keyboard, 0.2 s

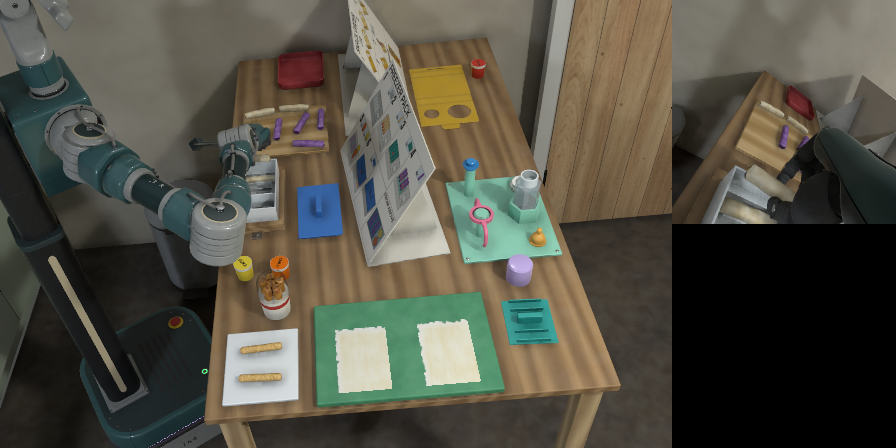R -298 1095 1346, 1 97 25, 6 -25 97, 6, tips 15 32 124, 15 60 126, 7 44 64, -10 42 58, -21 41 53. Base. Camera 1995, -6 71 71, 100 8 0

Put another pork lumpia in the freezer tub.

> d2 f10 s17 i1 q4 l1 x6
